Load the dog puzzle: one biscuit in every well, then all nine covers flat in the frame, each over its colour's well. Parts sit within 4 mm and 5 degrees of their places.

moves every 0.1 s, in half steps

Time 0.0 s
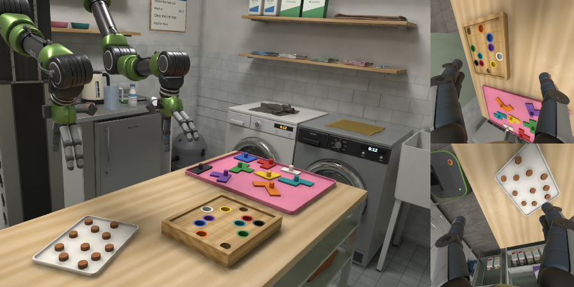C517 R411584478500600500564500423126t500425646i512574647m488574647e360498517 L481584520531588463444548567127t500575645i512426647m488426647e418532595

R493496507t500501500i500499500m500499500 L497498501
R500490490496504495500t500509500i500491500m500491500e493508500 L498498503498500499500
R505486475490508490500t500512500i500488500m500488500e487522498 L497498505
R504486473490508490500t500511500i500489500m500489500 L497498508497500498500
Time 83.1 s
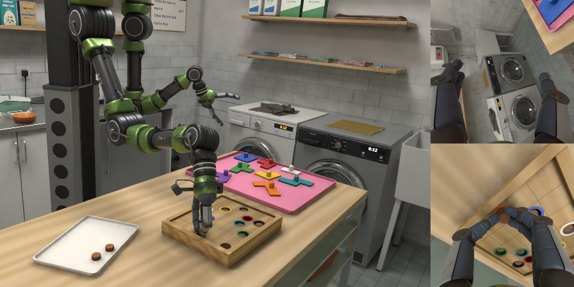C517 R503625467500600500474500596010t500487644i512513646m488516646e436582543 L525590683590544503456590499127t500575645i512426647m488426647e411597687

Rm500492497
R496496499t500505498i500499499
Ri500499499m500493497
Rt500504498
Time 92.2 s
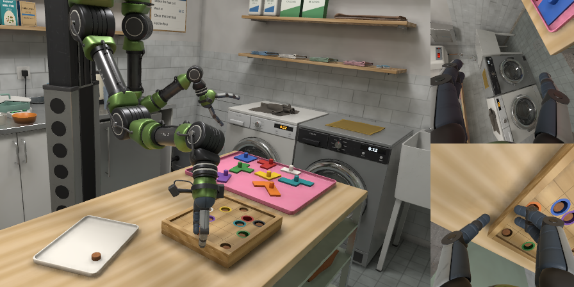C517 R500621452500600499490501600041t500470645i512528647m488529647e439575533 L525590683590544503456590499127t500575645i512426647m488426647e411597687

R302498478500506500500
R302498478500506500500
R306498479500508500500
R315502480502508501500
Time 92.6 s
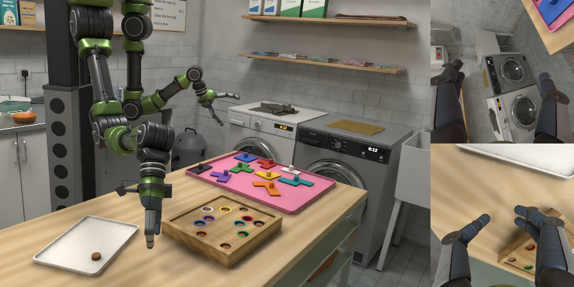C517 R473621448501600499493501600041t500470645i512529647m488529647e423584537 L525590683590544503456590499127t500575645i512426647m488426647e411597687

R335514482502508501500
R360528484501508503500
R394536488499506502500
R425536492
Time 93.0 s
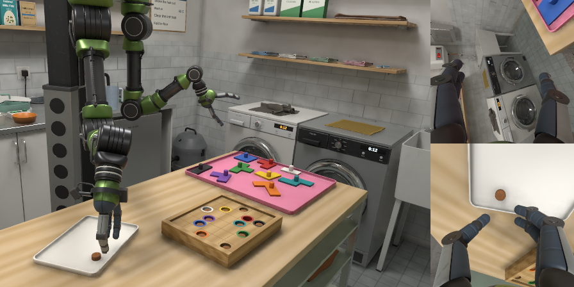C517 R446624445500600500497500600041t500470645i512529647m488529647e414588540 L525590683590544503456590499127t500575645i512426647m488426647e411597687

R453526497
R474516499500502500500
hold
hold
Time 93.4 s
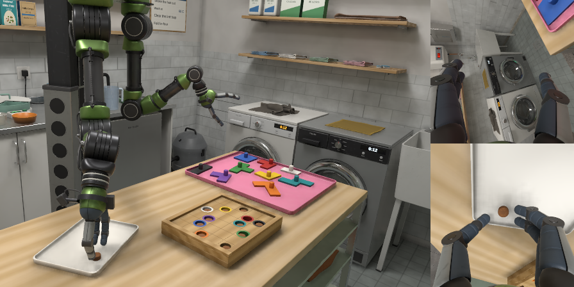C517 R440628444500600500498500600041t500470645i512529647m488529647e411589542 L525590683590544503456590499127t500575645i512426647m488426647e411597687

hold
hold
hold
R499516502t500508500i500492500m500491500
R499530502t500512500i500488500m500487500
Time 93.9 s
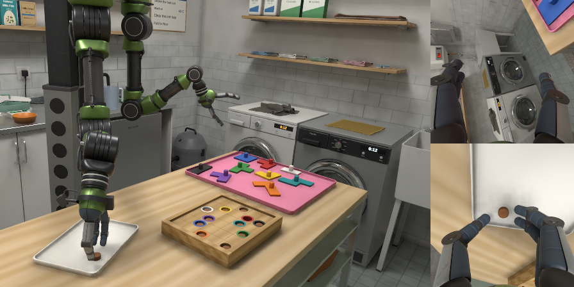C517 R440628444500600500499500600038t500472645i512527647m488527647e411589542 L525590683590544503456590499127t500575645i512426647m488426647e411597687

R498534503t500512500i500488500m500487499
R499524502t500503499i500497499m500496499
R498514503t500513495i500490497m500489496
Rt500503499i500498499m500498499
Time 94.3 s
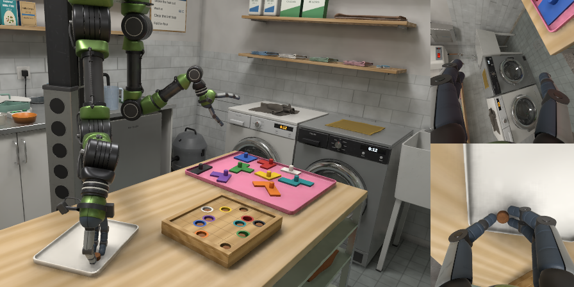C517 R440633444500600500499500600016t500483644i512517646m488515646e411589542 L525590683590544503456590499127t500575645i512426647m488426647e411597687

Rt500512496i500490497m500490497
Rt500521490i500484494m500482493
Rt500524487i500482492m500479491
Rt500520490i500486494m500481492
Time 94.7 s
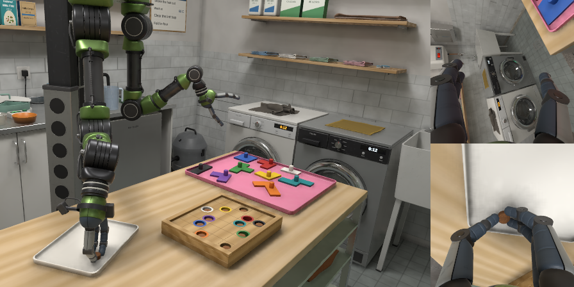C517 R440633444500600500499500600009t500487643i512512645m488514645e411589542 L525590683590544503456590499127t500575645i512426647m488426647e411597687

R497500501499500502500t500516493i500488496m500483494
Ri500488495m500482493
Ri500487495
R499500502
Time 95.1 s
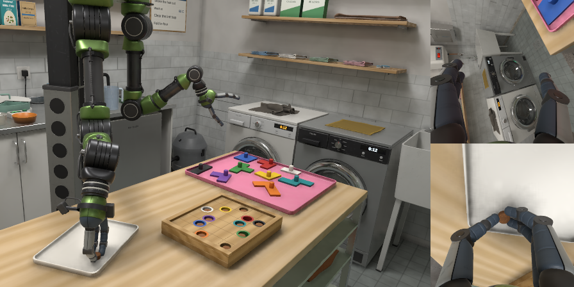C517 R440633444500600500499500600009t500487643i512512645m488514645e411589542 L525590683590544503456590499127t500575645i512426647m488426647e411597687

R499488502
R505474503t500516493i500489495m500483493
R523448513
R550428527t500515494m500484494
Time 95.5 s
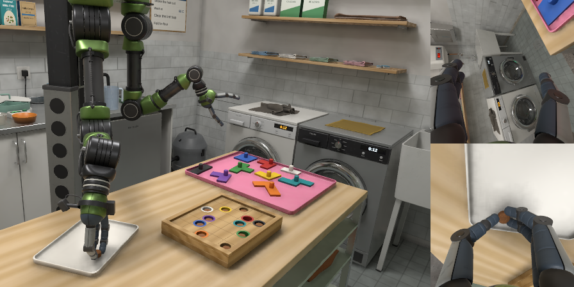C517 R441630444500600500499500600009t500487643i512512645m488514646e412589542 L525590683590544503456590499127t500575645i512426647m488426647e411597687

R591434548500498500500t500514494i500490496m500485494
R626452567
R655474582
R669488589500498500500t500514494i500491496
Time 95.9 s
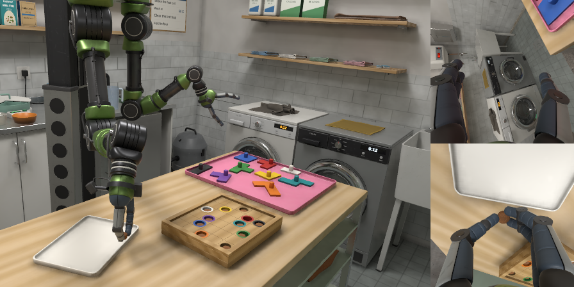C517 R458622453499600499498501600009t500487643i512512645m488514646e417588544 L525590683590544503456590499127t500575645i512426647m488426647e411597687

R677494592501496498500
R679498593
R680496594
R679498596t500513495m500486495
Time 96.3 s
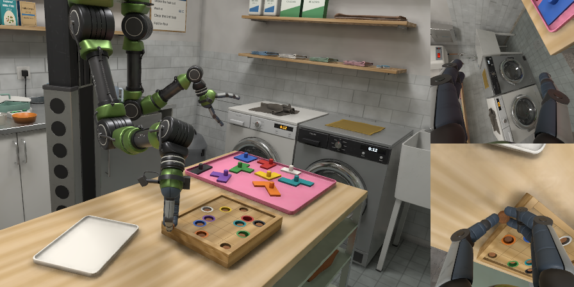C517 R486622467500600500496500600009t500487643i512512645m488514646e428586546 L525590683590544503456590499127t500575645i512426647m488426647e411597687

R679496596
R676498594
R669498589500502500500
R655498582500504500500t500512495i500492497
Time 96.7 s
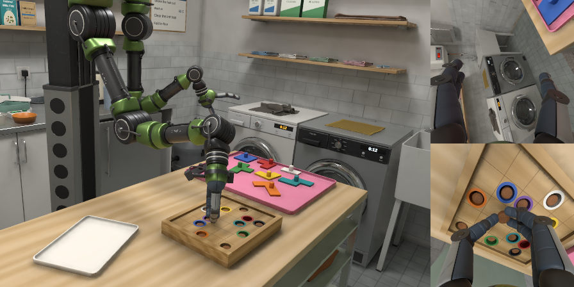C517 R513622481499600500497500600009t500486644i512512645m488514646e443580547 L525590683590544503456590499127t500575645i512426647m488426647e411597687

R631498571m500487494
R604500557498504499500t500511496m500487495
R574510541i500493497
R547518527m500488495
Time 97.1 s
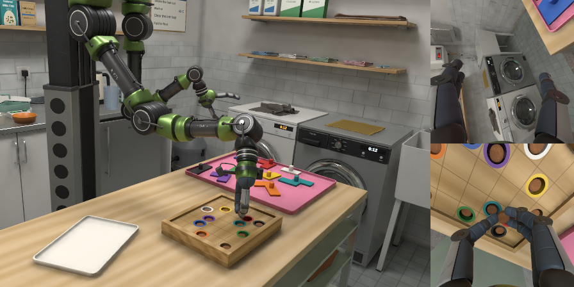C517 R532622491499600499499501600010t500486644i512512645m488514646e455572548 L525590683590544503456590499127t500575645i512426647m488426647e411597687

R524520514
R512514508501500498500
hold
hold
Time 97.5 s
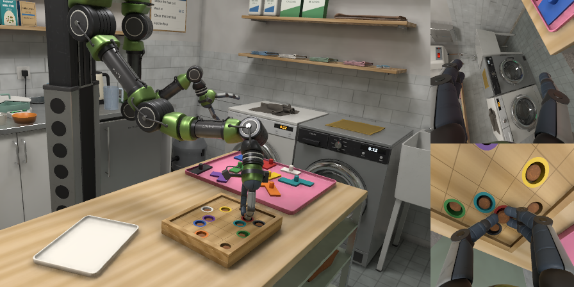C517 R535625492499600499499501600010t500486644i512512645m488514646e458570549 L525590683590544503456590499127t500575645i512426647m488426647e411597687

R499500502t500510496
Ri500494497
hold
Ri500494498
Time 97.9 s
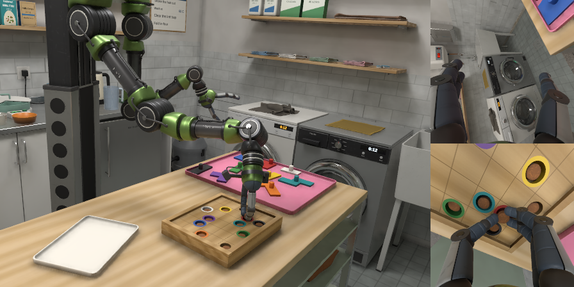C517 R536626492500600500499500600010t500486644i512512645m488514646e458570548 L525590683590544503456590499127t500575645i512426647m488426647e411597687

hold
hold
R496498502t500506498i500496499m500494498
Rt500499500i500500499m500499500
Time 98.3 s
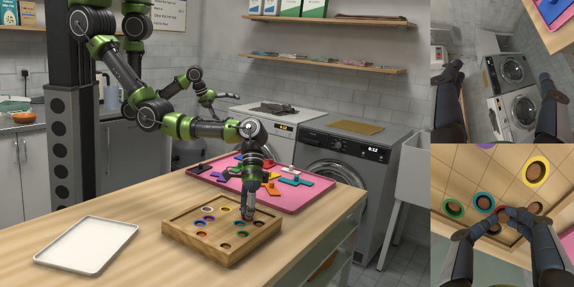C517 R536625492500600500499500600010t500486644i512512645m488514646e458570548 L525590683590544503456590499127t500575645i512426647m488426647e411597687

Rt500498500i500501500m500501500
Rt500497500i500503500m500503500
R497498501t500497500i500504500m500504500
R497496501t500493500i500508500m500508500
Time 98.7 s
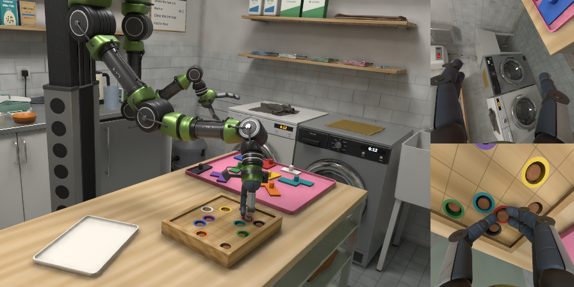C517 R535626492500600500499500600018t500482644i512516645m488518646e457570549 L525590683590544503456590499127t500575645i512426647m488426647e411597687

R497488501t500493501i500508501
R499476502i500507501m500505500
R503454502t500497501i500504501
R509434501
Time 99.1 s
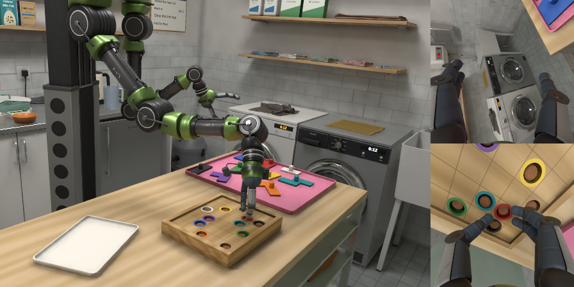C517 R536622492500600500499500600031t500475645i512523646m488524646e458570548 L525590683590544503456590499127t500575645i512426647m488426647e411597687

R509420501m500501500
R504422501
hold
hold
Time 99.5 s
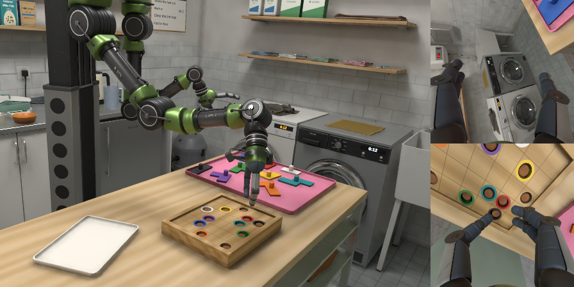C517 R537612492500600500499500600032t500475645i512524646m488524646e459568548 L525590683590544503456590499127t500575645i512426647m488426647e411597687

R497494501
hold
R499502502
hold
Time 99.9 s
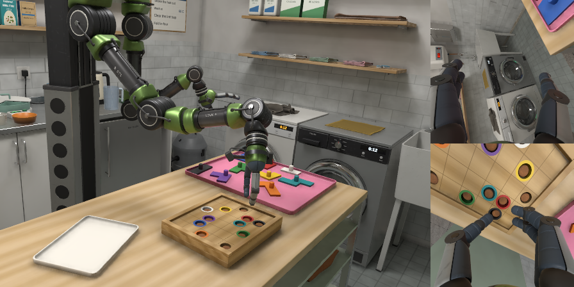C517 R537611492500600500499500600032t500475645i512524646m488524646e460568548 L525590683590544503456590499127t500575645i512426647m488426647e411597687

hold
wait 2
R497490501e500490500 L499490502e503492499
R497474501e500476500 L499474502e503476499
R497454501e500458500 L499454502e506460499
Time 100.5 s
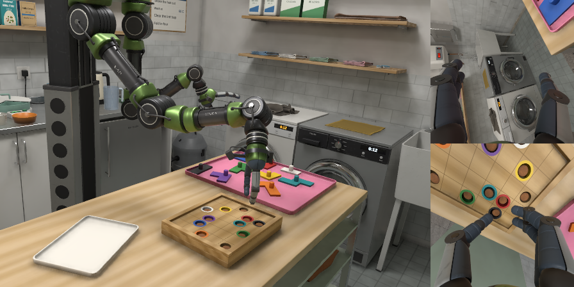C517 R537610492500600500499500600032t500475645i512524646m488524646e460567548 L525589683590544503456590499127t500575645i512426647m488426647e411596687

R497436501e503446499 L497438501e510448500
R496430502e503442499 L497432501e510444500
R498432503e503440499 L497434501e508442498
R499438502e503440499 L499438502e506442499
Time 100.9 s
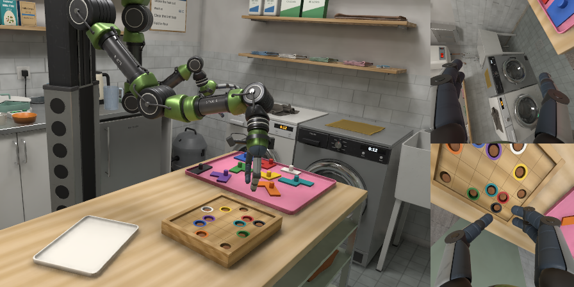C517 R537599492500600500499500600032t500475645i512524646m488524646e460559548 L525578683590544503456590499127t500575645i512426647m488426647e412587687

R499442502e503440499 L499442502e503442499
R499448502e500442500 L499450502e497442501
R497462501e500450500 L497464501e492450502
L496480502
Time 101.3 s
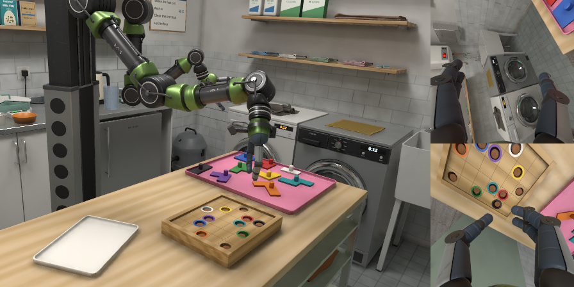C517 R537592492500600500499500600032t500475645i512524646m488524646e460550548 L525571683590544503456590499127t500575645i512426647m488426647e412579687

hold
hold
R499496502
hold
hold
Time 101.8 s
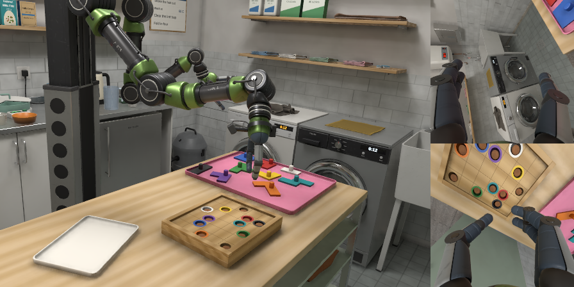C517 R537592492500600500499500600032t500475645i512524646m488524646e459548548 L525570683590544503456590499127t500575645i512426647m488426647e411577687

B500500501
B500501508
B500502521
B501504536
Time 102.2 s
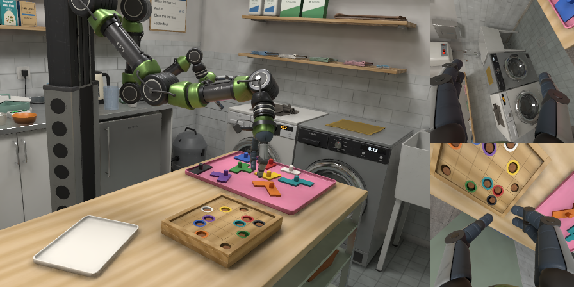C517 R540592496500600500496500600032t500475645i512524646m488524646e462548550 L524570687590544505456590498127t500575645i512426647m488426647e410577688

B501505550
R500496507498500499500 B501507561
B501508569
R496496502 B501508573
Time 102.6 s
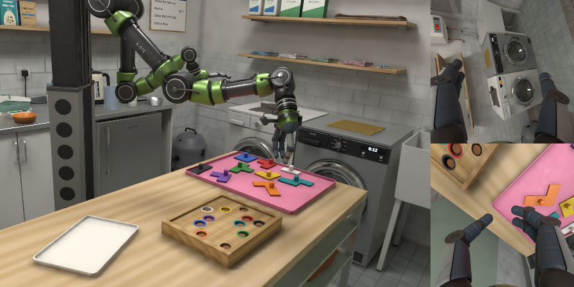C517 R566592533500600500476500597032t500475645i512524646m488524646e476548567 L512570716587544523457590489127t500575645i512426647m488426647e401577694

B501508574
B501508571
B501507564
B501506555
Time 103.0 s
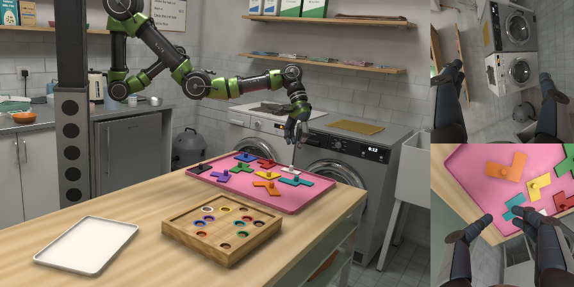C517 R583591574500600499458501591032t500475645i512524646m488524646e489548590 L494570743580544539460590480127t500575645i512426647m488426647e389577699

B501504543
B501503529
B500501514
hold
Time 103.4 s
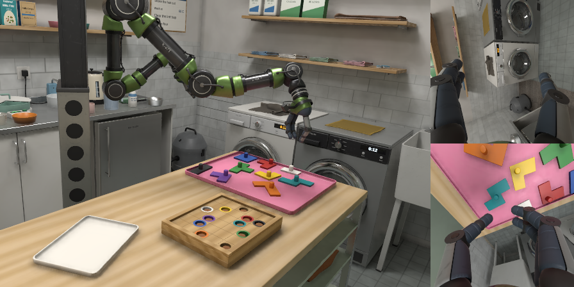C517 R588591590500600499451501587032t500475645i512524646m488524646e493548601 L486570752577544545462590477127t500575645i512426647m488426647e384577700

hold
hold
hold
hold
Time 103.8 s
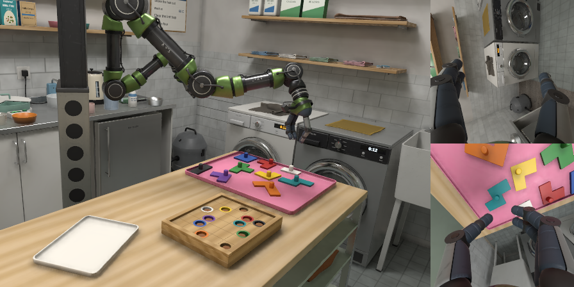C517 R588592589500600500451501587032t500475645i512524646m488524646e493548601 L486570751577544545462590478127t500575645i512426647m488426647e384577700

R496488502
R498480503500498500500
R499484509500488500500
R502496521500476500500
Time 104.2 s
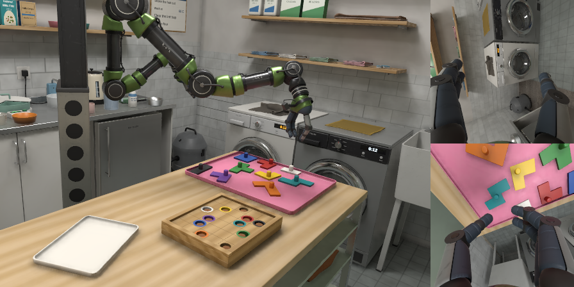C517 R588590590500600500449501586032t500475645i512524646m488524646e493548601 L486570751577544545462590478127t500575645i512426647m488426647e384577700

R506520541500456500500
R511542558500436500500
R512566574500420500500
R514584582500412500500
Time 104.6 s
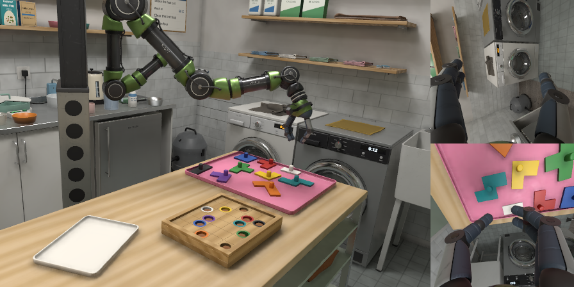C517 R590596599500600499423500564032t500475645i512524646m488524646e491550603 L486570751577544545462590478127t500575645i512426647m488426647e384577700

R514594582501412498500
R513598577501416498500
R512594567501426498500
R510588556501438498500
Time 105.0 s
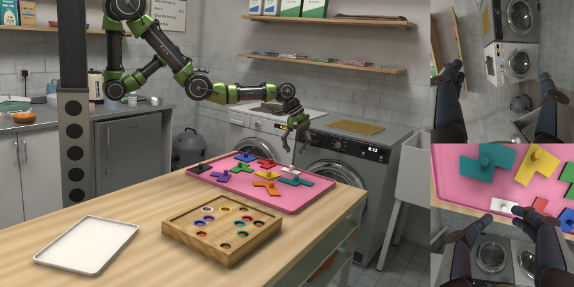C517 R592612610499600499403500525032t500475645i512524646m488524646e489552605 L486570751577544545462590478127t500575645i512426647m488426647e384577700

R508576542501454498500
R502564528501468498500
R500550517
R497536508
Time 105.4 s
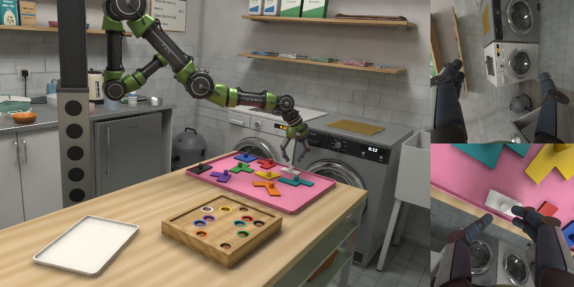C517 R593622615500600499400500508032t500475645i512524646m488524646e491550606 L486570751577544545462590478127t500575645i512426647m488426647e384577700

R498520503501496498500
R497510501
hold
hold
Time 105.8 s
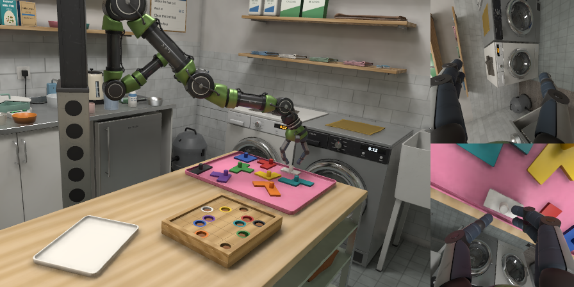C517 R593624615500600500400500507032t500475645i512524646m488525646e491550606 L486570751577544545462590478127t500575645i512426647m488426647e384577700

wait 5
R498496499
hold
hold
R496514492t500505500i500496500m500495500
R495530487
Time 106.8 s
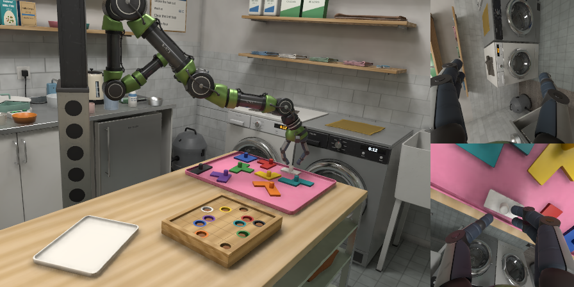C517 R593625615500600500400500507028t500477645i512522646m488522646e491550606 L486570751577544545462590478127t500575645i512426647m488426647e384577700

R495534487t500505500i500496500
R497526491t500505500i500496500m500495500
R496514495t500505500i500496500m500495500
R497506498t500505500i500496500m500495500
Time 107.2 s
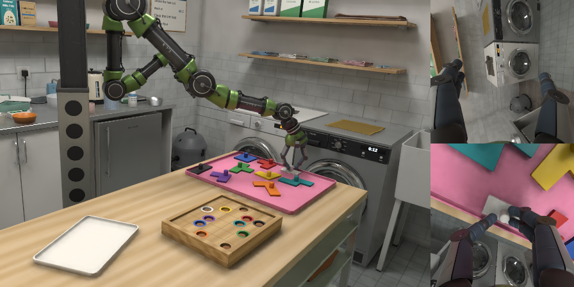C517 R593629613500600500400500507016t500483645i512517646m488517646e492549605 L486570751577544545462590478127t500575645i512426647m488426647e384577700

Rt500505500i500496500m500495500
Rt500505500i500496500m500495500
Rt500505500i500496500m500495500
Rt500499500i500496501m500500499
Ri500496500m500500499
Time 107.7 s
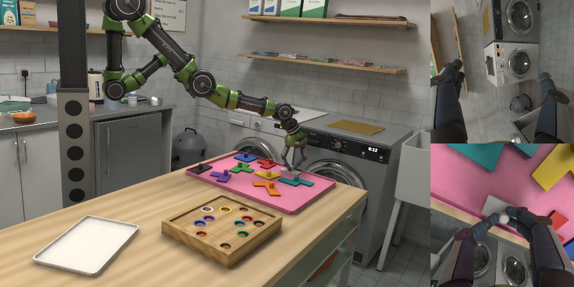C517 R593630613500600500400500507010t500487646i512513647m488514647e493549605 L486570751577544545462590478127t500575645i512426647m488426647e384577700

Rt500507497i500497499m500494498
Rt500516493i500493496m500488496
R497496501t500519492i500491495m500486495
R497486501i500490495
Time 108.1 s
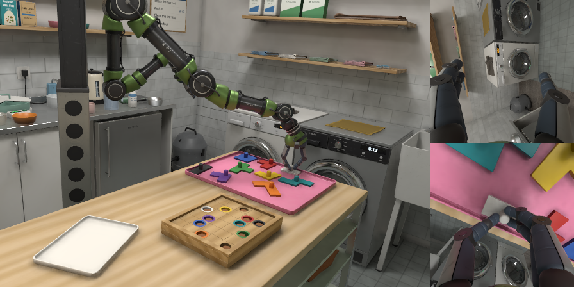C517 R593630613500600500400500507007t500489645i512512646m488513646e493549605 L486570751577544545462590478127t500575645i512426647m488426647e384577700

R495472497t500515493
R486450485500506500500m500486495
R471432465500512500500
R448434435501524503500
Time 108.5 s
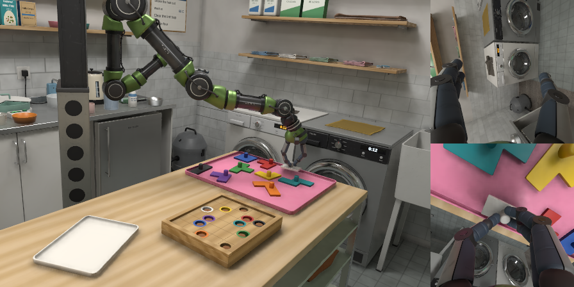C517 R592624611501600500400501509006t500489645i512512646m488514647e489552604 L486570751577544545462590478127t500575645i512426647m488426647e384577700

R422450405501534503500t500515493i500489495m500484494
R401470379501544503500t500517492i500487495m500483493
R388484363501552503500t500519491i500485494m500481492
R382492354501556503500t500520490i500485493m500480491
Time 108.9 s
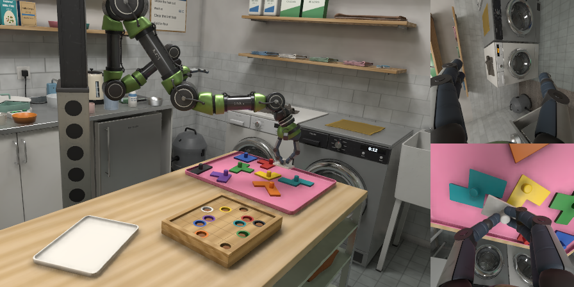C517 R581618598500600500403500526006t500490645i512512646m488514647e475563598 L486570751577544545462590478127t500575645i512426647m488426647e384577700

R379498351501560503500
R380498350501562503500
R378500349501564503500
R378498349501566503500
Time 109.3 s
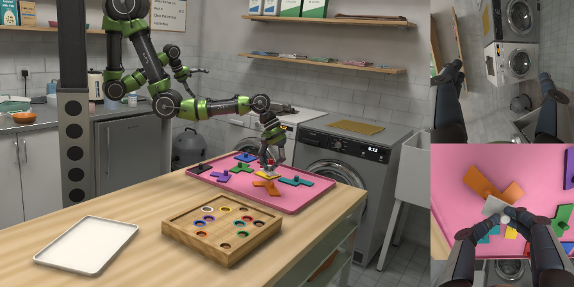C517 R561617572499600502419498558005t500490645i512511646m488513647e461570593 L486570751577544545462590478127t500575645i512426647m488426647e384577700

R378500349501568503500
R378500349502570504500
R378500349502570504500
R378500349502572504500
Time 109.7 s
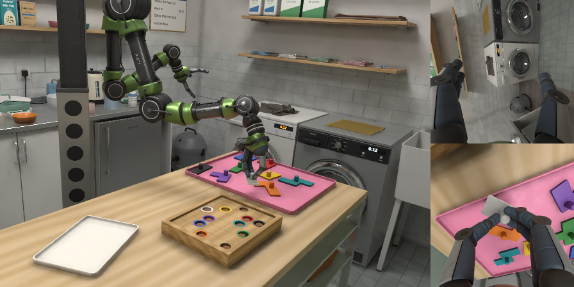C517 R544617551499600504441496581005t500490645i512511646m488513647e452573589 L486570751577544545462590478127t500575645i512426647m488426647e384577700

R380498350501572503500
R382498354501572503500
R386498359501570503500
R397500374501562503500
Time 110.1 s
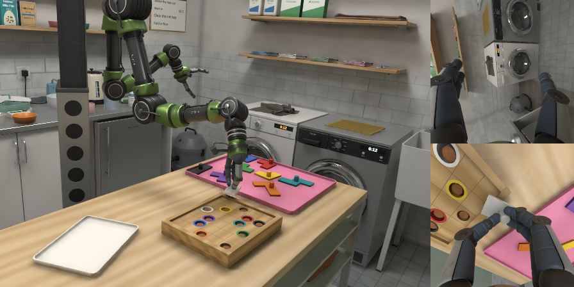C517 R524617525500600506481494598005t500490645i512511646m488513647e448573584 L486570751577544545462590478127t500575645i512426647m488426647e384577700

R410500390501554503500
R431504416500542500500
R448506438500530500500
R467506460500518500500t500517492i500487494m500481492
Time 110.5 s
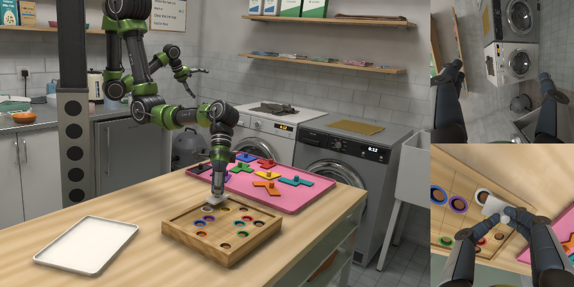C517 R512618510501600507506493600005t500490645i512511646m488513647e447572579 L486570751577544545462590478127t500575645i512426647m488426647e384577700

R481504478499510502500t500513494i500490496m500485494
hold
hold
hold
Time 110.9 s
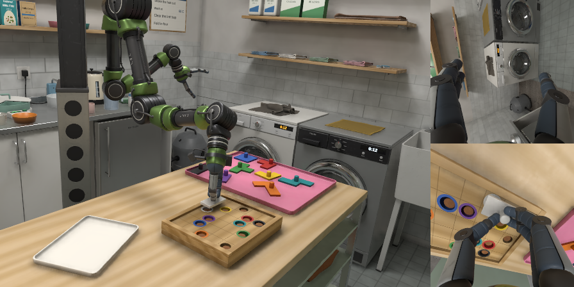C517 R510619507500600506511494599006t500489645i512511646m488514647e448572578 L486570751577544545462590478127t500575645i512426647m488426647e384577700

hold
R497498501
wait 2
R494500498499498497500
R489500495498496496500
R489504495
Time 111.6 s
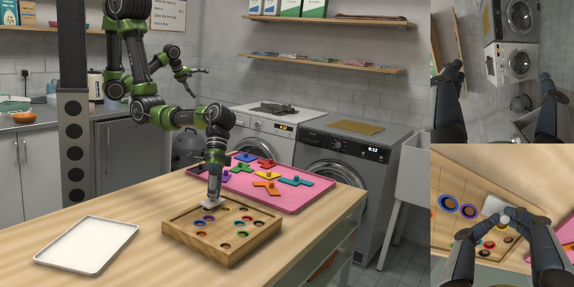C517 R509619507501600506509494599006t500489645i512511646m488514647e447572578 L486570751577544545462590478127t500575645i512426647m488426647e384577700

R491506499
R496510499
R497512501
R497512501
